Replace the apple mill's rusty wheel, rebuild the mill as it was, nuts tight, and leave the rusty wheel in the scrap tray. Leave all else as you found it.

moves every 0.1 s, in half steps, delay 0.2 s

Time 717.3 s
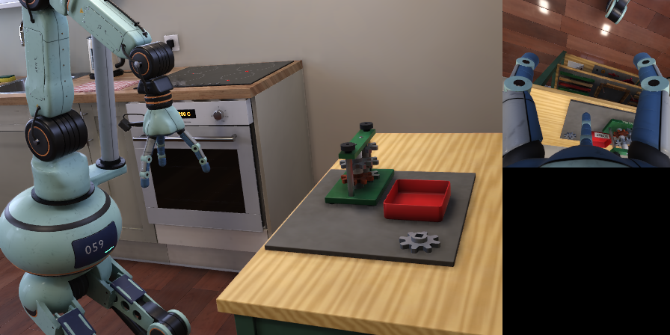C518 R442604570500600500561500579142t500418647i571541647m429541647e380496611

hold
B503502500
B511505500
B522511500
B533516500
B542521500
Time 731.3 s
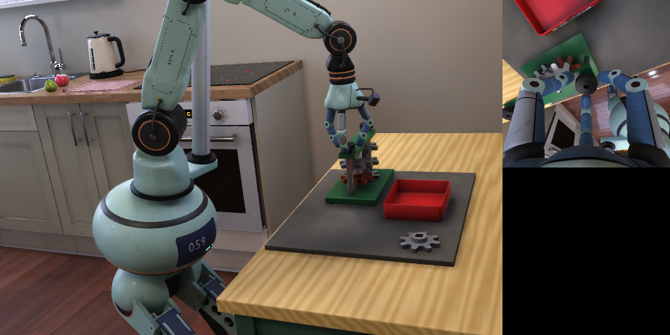C518 R547607590500600500401500483043t500471647i526514647m474515647e471502596

R500500500500502500500t500505500i495498500m505497500
hold
Rt500505500i495498500m505497500
Rt500505500i495497500m505497500
Rt500501500i498498500m502499500
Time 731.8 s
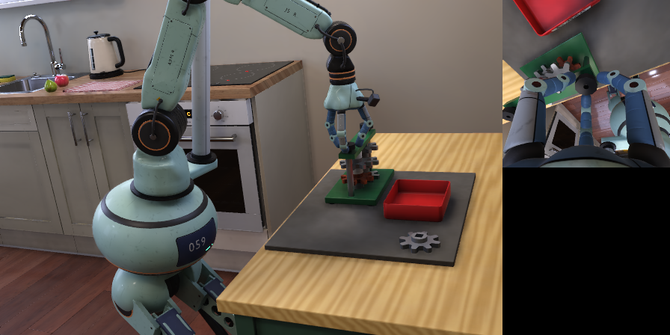C518 R547607590500600500401500484036t500474647i522513647m478513647e471502596

R500500500500492500500t500505498i494496497m506497497
R500500500500452500500t500509496i489493494m512493494
R500500500500406500500t500513495i485491492m516491492
R500500500498386499500t500512495
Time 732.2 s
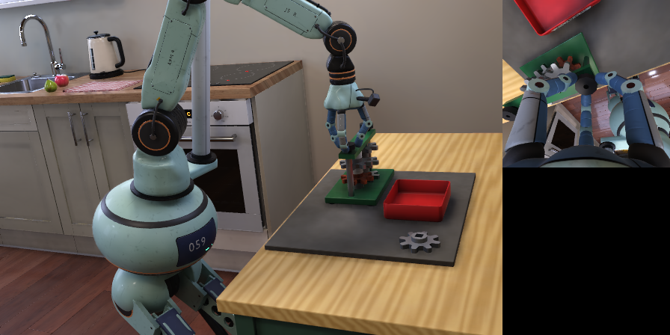C518 R547607590500600500402500482032t500476647i521512647m479512647e471502596

R500498500498382499500
R500498500500378500500
R500500500500378500500i486490493m515493493
R498498499500380500500
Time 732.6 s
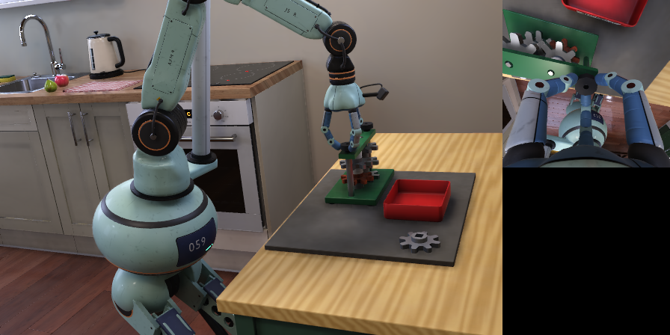C518 R547608590500600500442500418030t500477646i519512646m480511646e471502596

R498498499500382500500
R500500500500378500500
R500498500500380500500
R500498500500382500500
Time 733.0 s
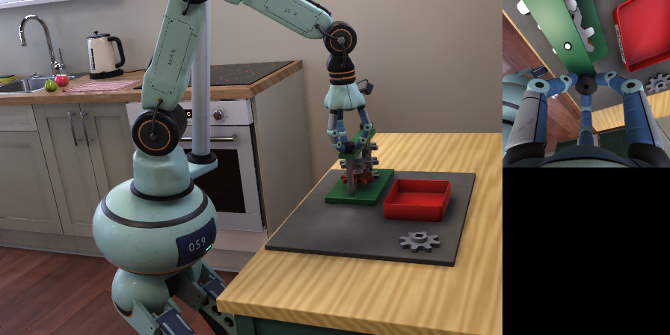C518 R547607590500600500528500404030t500477646i520512646m481511646e471502596

R500500500500382500500
R497498501500380500500
R497498501500378500500
R500500500500382500500
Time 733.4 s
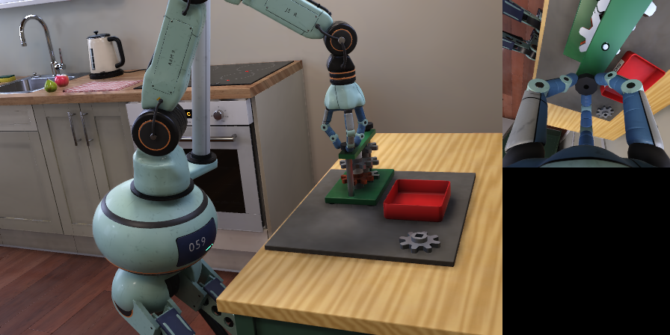C518 R547607590500600500593500462030t500477646i520512646m481511646e471502596

R500498500500382500500
R498498499500378500500
R497500501501378498500
R497498501501378498500
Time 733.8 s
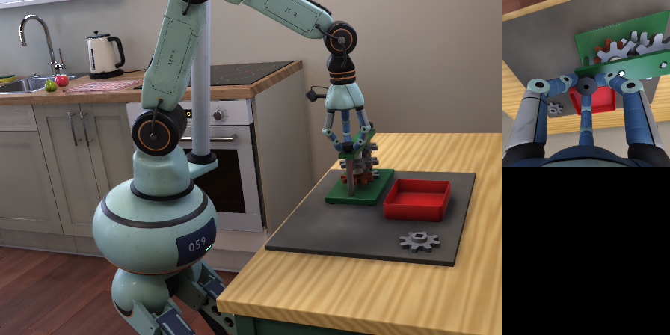C518 R547607590500600500587500548030t500477646i520512647m481511646e471502596

R498498499498380499500
R500500500498380499500
R499498502500380500500
R498498499500380500500
